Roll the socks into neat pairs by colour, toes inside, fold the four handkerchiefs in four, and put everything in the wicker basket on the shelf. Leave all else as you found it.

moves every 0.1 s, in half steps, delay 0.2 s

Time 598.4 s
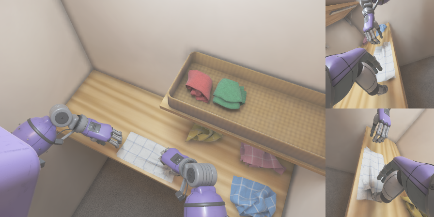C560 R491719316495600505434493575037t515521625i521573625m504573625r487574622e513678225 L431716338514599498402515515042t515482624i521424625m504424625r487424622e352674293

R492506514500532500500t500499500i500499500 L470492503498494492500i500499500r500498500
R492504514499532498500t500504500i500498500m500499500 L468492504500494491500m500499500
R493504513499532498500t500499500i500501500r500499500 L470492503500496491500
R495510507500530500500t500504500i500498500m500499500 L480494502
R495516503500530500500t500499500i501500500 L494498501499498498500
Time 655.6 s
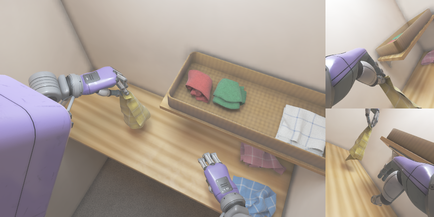C560 R519690305484587548472450582052t514513624i521580626m504580625r487580622e492690213 L457651356542588521421547460000t515460625i522450626m504452626r487453622e364668315

L506498494479474487500
L506500494480474486500
L506500494480474486500
L508498493480474486500
L507498496480474486500
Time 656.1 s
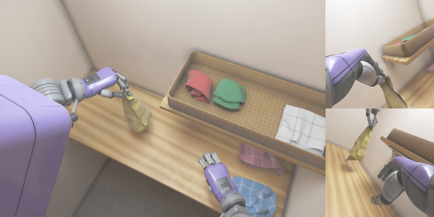C560 R519690305484587548472450582052t514513624i521580626m504580625r487580622e492690213 L458651354548586516437547438000t515460625i522450626m504452626r487453622e369673312

L507500496481474487500
L506500494479474487500
L508498493480474486500
L508498493480474486500
L508500493481474487500
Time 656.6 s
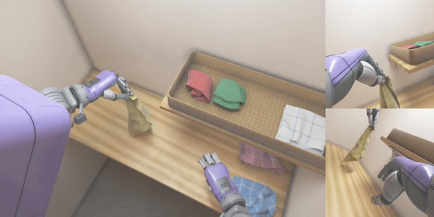C560 R519690305484587548472450582052t514513624i521580626m504580625r487580622e492690213 L460651353555582513459540418000t515460625i522450626m504452626r487453622e378678308

L508500493479474487500
L508500493479474487500
L506500494480476486500e528504493
L506500494480474486500e515498503
L505500493479474487500e510494510
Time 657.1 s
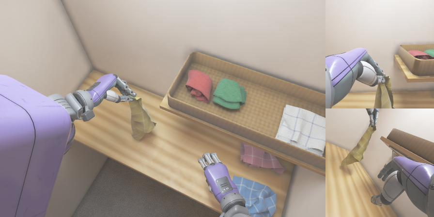C560 R519690305484587548472450582052t514513624i521580626m504580625r487580622e492690213 L463650351563577512487526404000t515460625i522450626m504452626r487453622e389682303

L508498493480474486500e511492512
L508500493481476487500e511492512
L504500495489484492500e508494509
hold
hold
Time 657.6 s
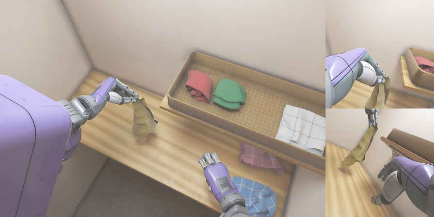C560 R519690305484587548472450582052t514513624i521580626m504580625r487580622e493690213 L465650350569571514509511401000t515460625i522450626m504452626r487453622e391680305

hold
hold
hold
hold
hold
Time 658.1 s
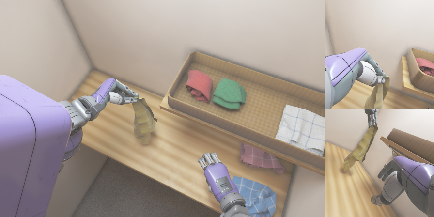C560 R519690305484587548472450582052t514513624i521580626m504580625r487580622e493690213 L465650349569571515512509401000t515460625i522450626m504452626r487453622e392680306

hold
hold
hold
hold
hold
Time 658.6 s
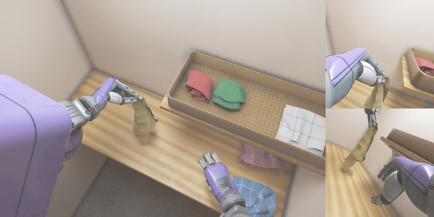C560 R519690305484587548472450582052t514513624i521580626m504580625r487580622e493690213 L465650349569571515512509401000t515460625i522450626m504452626r487453622e392680306

hold
hold
hold
hold
hold
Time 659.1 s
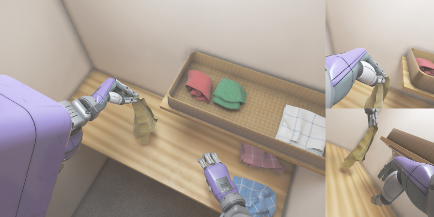C560 R519690305484587548472450582052t514513624i521580626m504580625r487580622e493690213 L465650349569571515512509401000t515460625i522450626m504452626r487453622e392680306

hold
hold
hold
hold
R499500503499500503500t501501500i500499500
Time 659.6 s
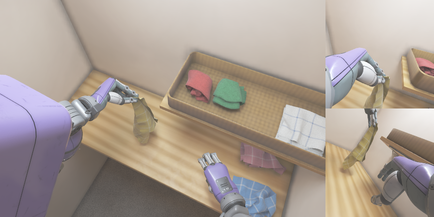C560 R519690305484587548472450582052t514513624i521580626m504580625r487580622e493690213 L465650349569571515512509401000t515460625i522450626m504452626r487453622e392680306

R491504517495502516500
R483506535492502530500r500499500
R479508544490502535500t500505500i500497500m500498500e513498532
R479510544488504536500t500502500i500498500r500498500e520496523
R480510541488504536500t500505500i500497500e514496524
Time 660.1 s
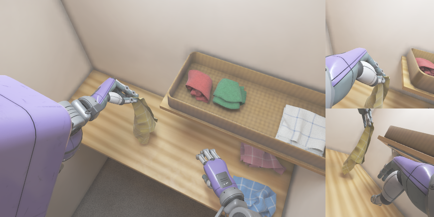C560 R516691309473585545479450584050t515514624i521579626m504580625r487580622e493690216 L465650349569571515512509401000t515460625i522450626m504452626r487453622e392680306

R478512542489504538500t500499500i500499500r500498500e505500534
R477508545491504537500t499500500m500499500e507498533
R479512544489504538500t500499500i500499500r500498500e512496525
R480510541491504537500t500501500m500498500e509496527
R478512542489504538500t500502500e506496527
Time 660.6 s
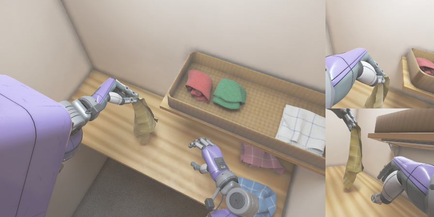C560 R509694321445575537500455589045t515517624i520577626m504577625r487577622e497689225 L465650349569571515512509401000t515460625i522450626m504452626r487453622e392680306

R476512543489504538500t500505500i500497500e509496525
R479510544491504537500t500502500i501498500m500498500r500498500e513494523
R478514542490504535500t500503500i500497500e504496528
R478512542490504535500t500500501i500499500m500498500e501494530
R475512542491504537500t500500501e502494529
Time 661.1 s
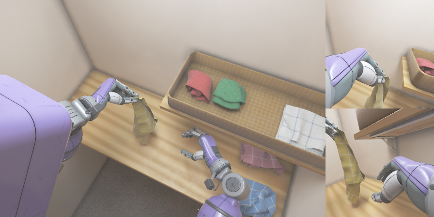C560 R503696331425558533514465593039t515520624i521574626m504575625r487576622e499688230 L465650349569571515512509401000t515460625i522450626m504452626r487453622e392680306

R477514541489504538500t500499500i500499500r500498500e508492526
R478514542489504538500t500501500m500499500e506494527
R476512543488504536500t500502499m500498500e505492529
R475514542488504536500e502492531
R475514542490504535500t500502500i500499500m500498500r500499500e498490533
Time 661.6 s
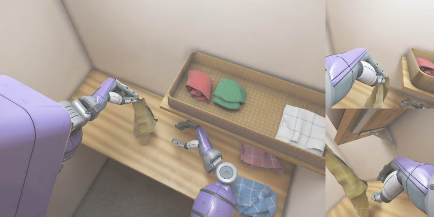C560 R496698343410531531527483595037t515521625i521572626m504573625r487573622e500686239 L465650349569571515512509401000t515460625i522450626m504452626r487453622e392680306

R475516542489504538500t500501500e489492538
R479512540490504535500r500499500
R484508525494504522500
R494504510498502508500
R500500500
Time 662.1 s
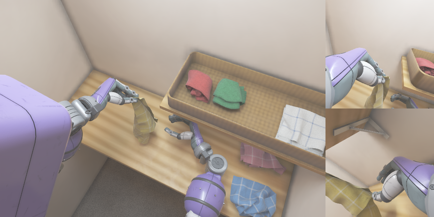C560 R491700352406506532532499595033t515523624i521571626m504571625r487572622e499684247 L465650349569571515512509401000t515460625i522450626m504452626r487453622e392680306

hold
hold
R491502508i500499500r500499500
R478502514t500501500
R471500518t500505499i500497499m500498499
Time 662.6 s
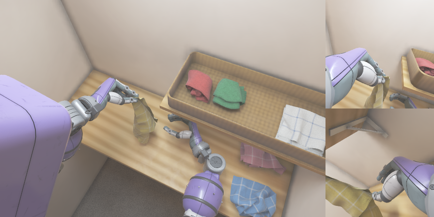C560 R490700352406505533533500594033t515523624i521571626m504571625r487572622e498684248 L465650349569571515512509401000t515460625i522450626m504452626r487453622e392680306

R471502518t500502500i500499500m500498500r500499500
R474502515t500504500i500497500
R475500512t500499500i500499500r500498500
R477500508t500504500i500498500m500499500
R476500507t499500500
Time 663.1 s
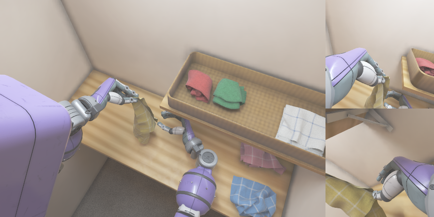C560 R483701357406506533533500594027t515526624i521568625m504569625r487570622e494684251 L465650349569571515512509401000t515460625i522450626m504452626r487453622e392680306

R476500507i501500500m500499500r500499500
R476500507t500498500
R486500503i500501500
R494500501
hold
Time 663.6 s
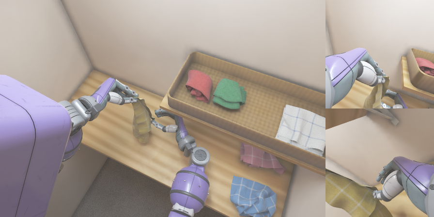C560 R477701359406506533533500594027t515526624i521568625m504568625r487568622e491685252 L465650349569571515512509401000t515460625i522450626m504452626r487453622e392680306

hold
hold
hold
hold
hold
